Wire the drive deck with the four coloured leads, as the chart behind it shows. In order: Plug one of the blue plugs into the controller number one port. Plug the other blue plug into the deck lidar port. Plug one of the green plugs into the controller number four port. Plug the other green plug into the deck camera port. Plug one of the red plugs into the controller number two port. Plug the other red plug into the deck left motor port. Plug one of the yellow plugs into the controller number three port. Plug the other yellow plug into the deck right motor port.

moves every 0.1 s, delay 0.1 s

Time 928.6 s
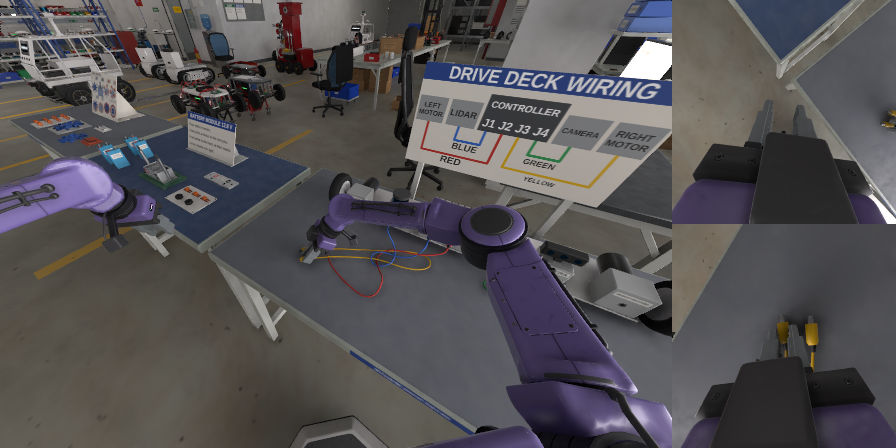C543 R477645359446583490481500598015e568572314 L390604350494591540599499515030e381543246

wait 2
R500496500500500499500
R501489500
R506474499501501499500e511486497
R513460498500504500500
R524448497500508500500
R533444496500511500500
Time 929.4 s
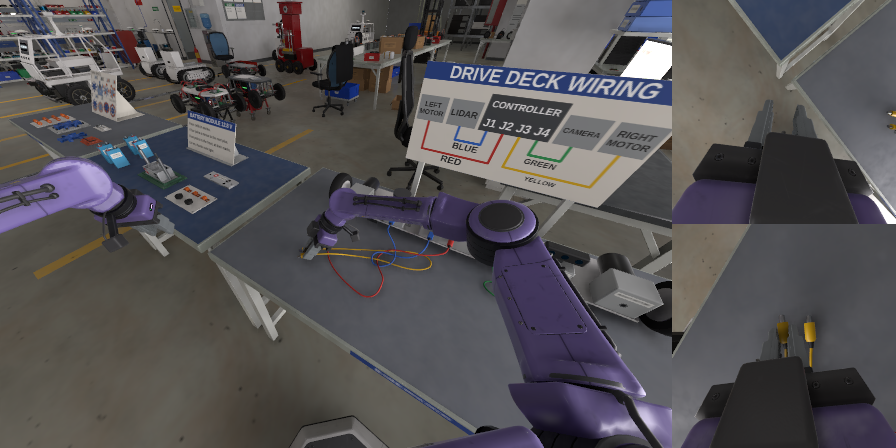C543 R480636359446584492484500599015e574565312 L390604350495591540599499515030e381543246

R545450495500513500500
R555461493499514500500
R565474492499516500500e560482468
R572484491499517500500
R576490490499517500500
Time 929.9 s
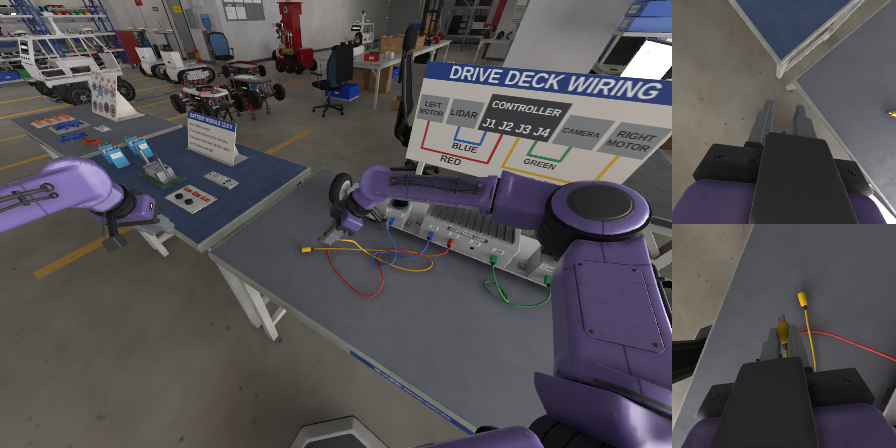C543 R501618356446584503504499600015e597553301 L390604350495591540599499515030e381543246

R577493490499517500500
R576493490499518499500
R575494491499520499500e551515450
R571496492499524499500e546523450
R567500493499530500500
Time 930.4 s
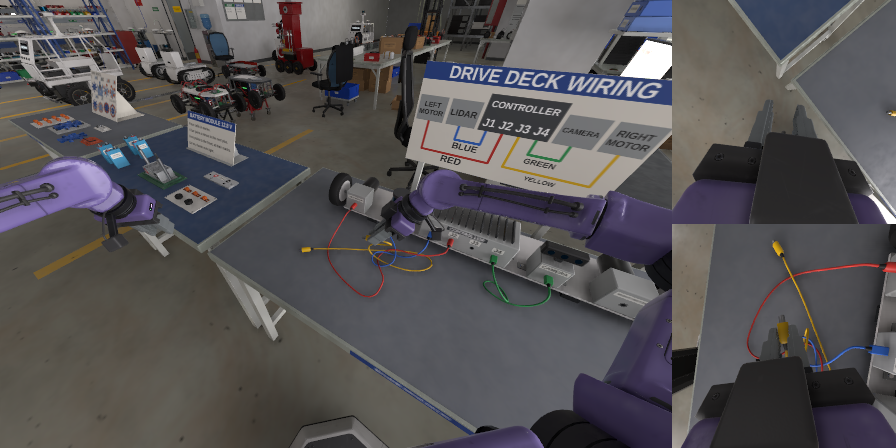C543 R533615353448584517531499595015e620557280 L390604350495591540599499515030e381543246

R562503495500536500500
R558505496500540500500
R557505496500542499500
R557505496499543499500
R558505496499544499500
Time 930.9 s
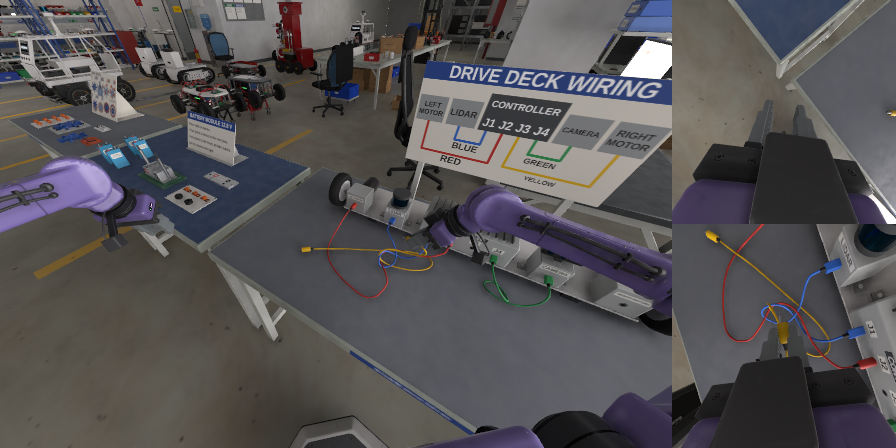C543 R558616350464583541575500566015e632576261 L390604350495591540599499515030e381543246

R559506495499545500500
R560506494500545499500
R560506493500544499500
R560507492500544499500
R560509492500544499500
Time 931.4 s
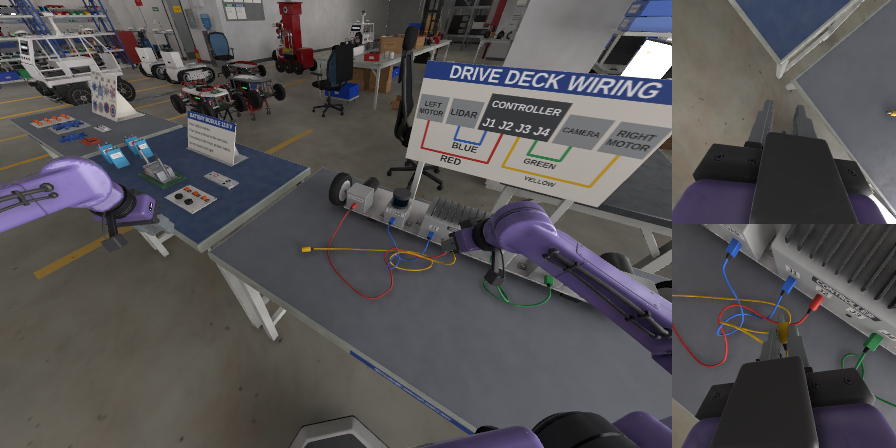C543 R582618348495584555600500509015e632593251 L390604350495591540599499515030e381543246

R558512491500543499500
R553514491499540499500
R543514492499533499500
R531511494499524499500
R518507497500514499500
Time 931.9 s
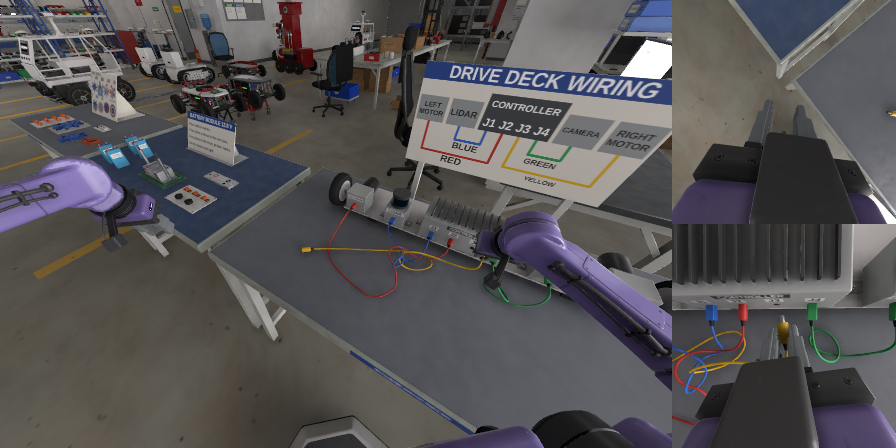C543 R604623345525584549589500454015e632595248 L390604350494591540599499515030e381543246

hold
hold
hold
hold
hold
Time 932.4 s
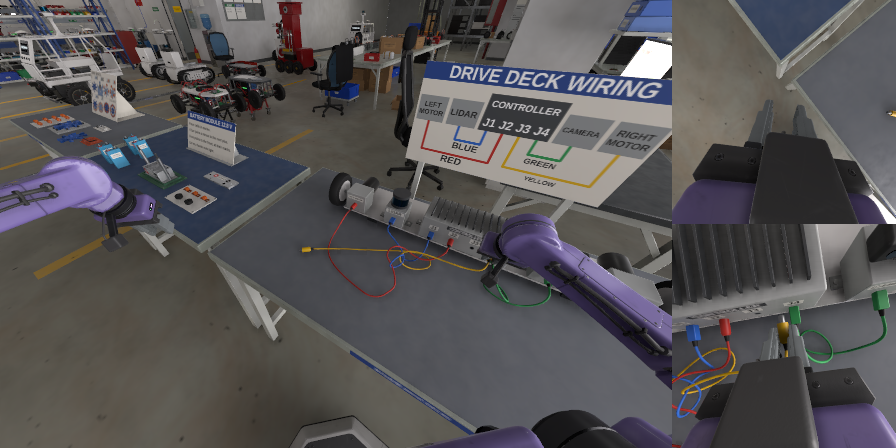C543 R607624344529584546585500447015e633595248 L390604350494591540599499515030e381543246

R497503502
R493506505500500501500
R487511510
R483514515501500500500
R483516516
R486514516501499499500
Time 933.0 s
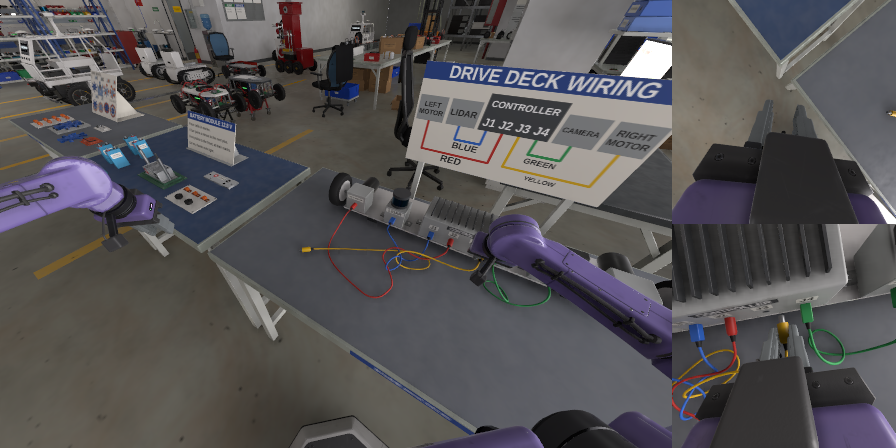C543 R602628349530583546584500446015e633588254 L390604350494591540599499515030e381543246

R492509512501499500500
R497505509
hold
hold
hold
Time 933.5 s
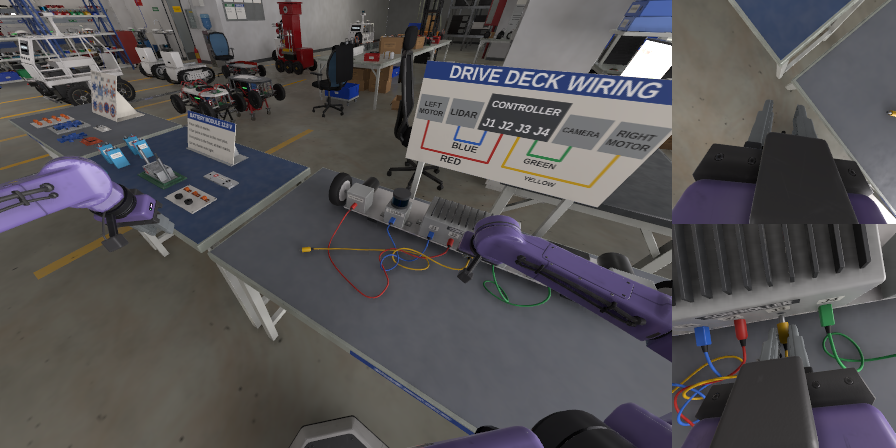C543 R600631352529583547585500447015e633583258 L390604350494591540599499515030e381543246

hold
R500500501
R501500503
R503500505
R503500506
R503500506
R504500507
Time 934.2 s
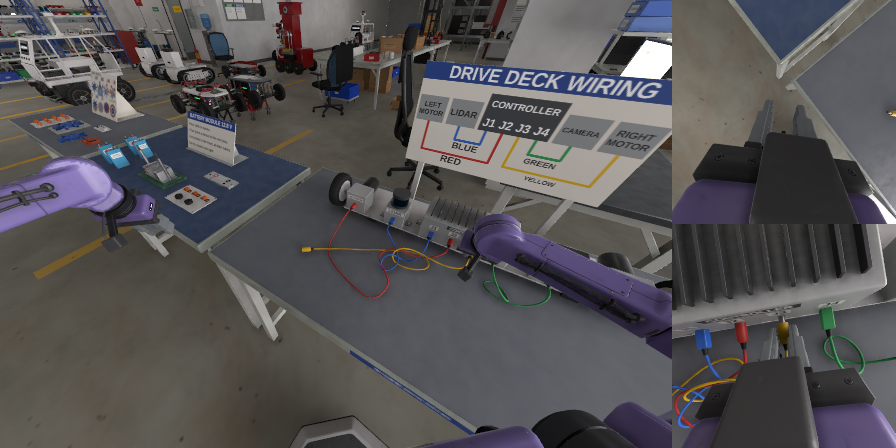C543 R601631354529583547585500447015e633581259 L390604350494591540599499515030e381543246

R505500508501500499500
R505500508
R506500509
R506500510
R507500511
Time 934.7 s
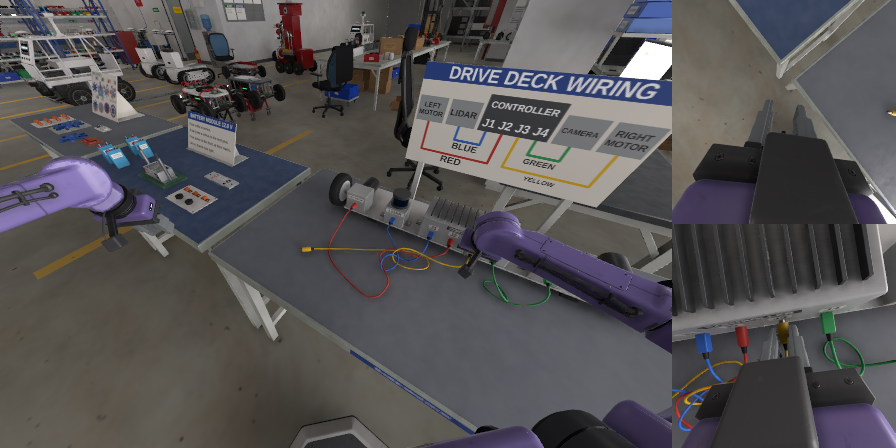C543 R602631356529583547585500447015e633580261 L390603351495591540599499515030e382543247

hold
hold
hold
hold
R502500504
R501499501502500499516
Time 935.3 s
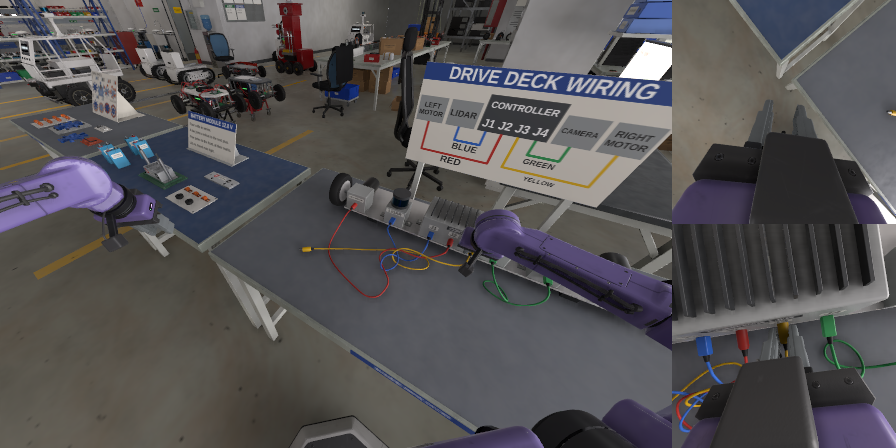C543 R602631356529584546585500447015e633579261 L390603351495591540599499515030e382543247

R500499501
hold
hold
R499499498
R498496497
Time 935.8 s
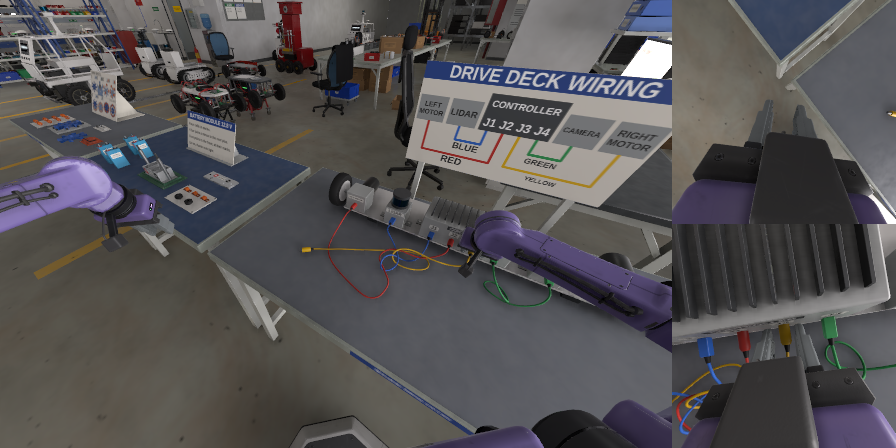C543 R602631356530583547585500447031e632580260 L390604350494591540599499515030e381543246

R497491494
R493481490
R489473486500499500500
R479469486497496502500
R468472490494490503500
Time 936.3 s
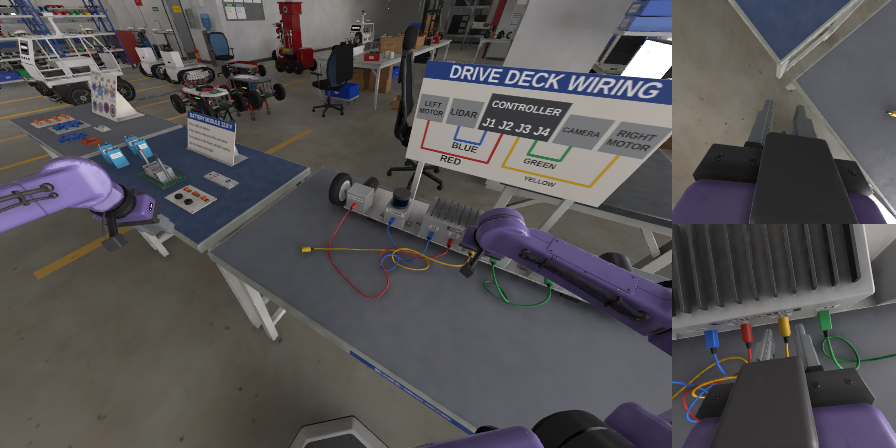C543 R599624352529583548585500447031e633582258 L390604350494591540599499515030e381543246

R451478498488481505500
R438483505484473506500
R429484510482466506500
R425482511481462504500
R425479512481460502500
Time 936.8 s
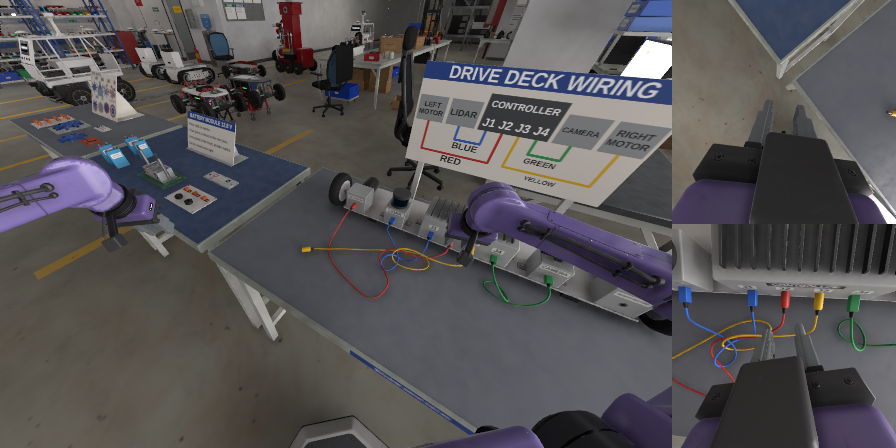C543 R577616352510592537597499478031e627562271 L390604350494591540599500515030e381543246

R425477512482459501500
R425477512483459499500e447463549
R425480511485458498500e443474548
R425489512491458498500e446487545
R425499514497458500500e451498539
